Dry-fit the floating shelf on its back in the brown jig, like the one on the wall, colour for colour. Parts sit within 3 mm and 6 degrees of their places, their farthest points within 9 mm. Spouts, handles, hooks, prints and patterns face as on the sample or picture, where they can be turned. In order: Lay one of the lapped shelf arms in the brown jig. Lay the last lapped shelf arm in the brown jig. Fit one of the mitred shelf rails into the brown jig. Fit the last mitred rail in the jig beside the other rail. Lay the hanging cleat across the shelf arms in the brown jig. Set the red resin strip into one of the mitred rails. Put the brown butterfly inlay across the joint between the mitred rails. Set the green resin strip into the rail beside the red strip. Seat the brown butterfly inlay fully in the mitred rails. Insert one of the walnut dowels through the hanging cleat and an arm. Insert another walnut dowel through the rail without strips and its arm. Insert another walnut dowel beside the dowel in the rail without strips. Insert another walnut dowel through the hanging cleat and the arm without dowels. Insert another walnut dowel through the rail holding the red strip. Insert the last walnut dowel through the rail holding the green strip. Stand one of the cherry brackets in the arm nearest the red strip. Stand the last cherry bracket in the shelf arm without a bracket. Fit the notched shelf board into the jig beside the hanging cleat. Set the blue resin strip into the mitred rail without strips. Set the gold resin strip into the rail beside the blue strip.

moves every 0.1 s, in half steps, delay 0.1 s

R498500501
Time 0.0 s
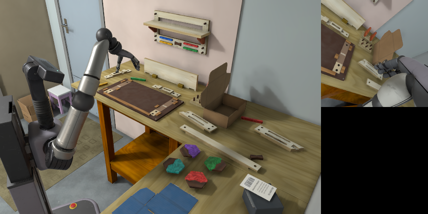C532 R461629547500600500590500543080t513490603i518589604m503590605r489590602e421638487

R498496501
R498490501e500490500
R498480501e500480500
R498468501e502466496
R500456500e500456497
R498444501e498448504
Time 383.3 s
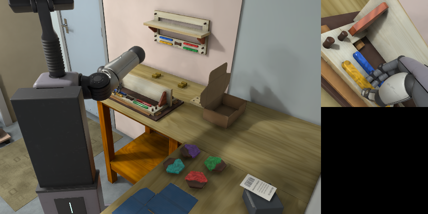C532 R431702621499600498563503578007t512528604i520549605m505548605r492536547e471618567

R499504498t500511497i499494498m500494498
Rt500504499i500498499m500498499
Rt500499500i500501500m500501500
R499500498t500498500i500503500m500502500
R499486498t500497500i500504500m500504500
R499470498t500496500i500505500m500505500
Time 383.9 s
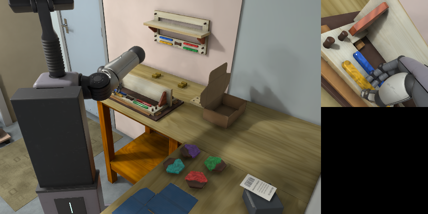C532 R431702621498600498563503578011t512526605i520551605m505550605r492536547e471618567

R497454500t500497500e514486488
R497450500t500499500m500503500r500499503
R499462498r500498505
R499478498r500498506
Rr500499505
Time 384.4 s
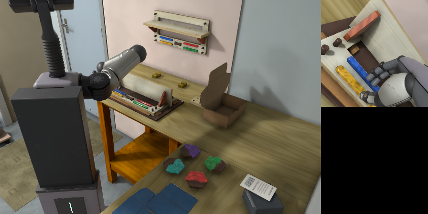C532 R431695621498600497563503578019t512523605i520555605m505555605r492535549e473616565

Rr500500504
hold
hold
R498510497503502498500t500506500i500496500m500495500
R497520495505502497500
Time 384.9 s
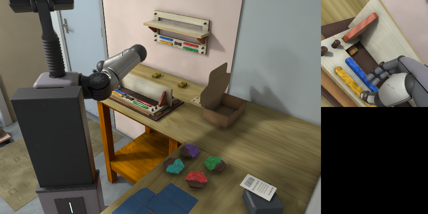C532 R431694621499600498563503578017t512524605i520554605m505554605r492534555e473615565

R497520495505502497500t500506500i500496500m500495500
Rt500506500i500495500m500495500
Rt500505500i500495500m500495500
Rt500505500i500495500m500495500
Rt500505500i500495500m500495500
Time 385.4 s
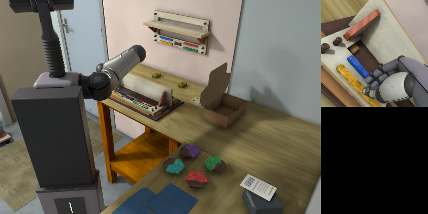C532 R431697621500600500564500577001t512533605i520547605m505546605r492534555e472616566

Ri500495500m500496500
R497500500t501505498i500497499m500498499
R497508500t501510496i499495498m500495497r500500498
R497518500t501509497i499497499m500496498
R497522500t500505498i499498499m500497499r500500497
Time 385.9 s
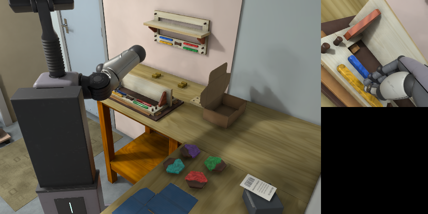C532 R431698621500600500564500577000t513537604i520543605m505543605r492534554e472617566

R497522500t500504499
R499522498r500500498
R498524497t500505499r500501498
R498532497t501509497i500497499m500497499
R498538497
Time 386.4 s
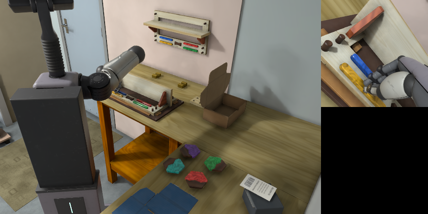C532 R431700621500600501564499577000t512536605i519543605m505542605r492534551e471618567

R499538496497500500500
R500538497
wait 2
R500522497
R500504497
R500478497
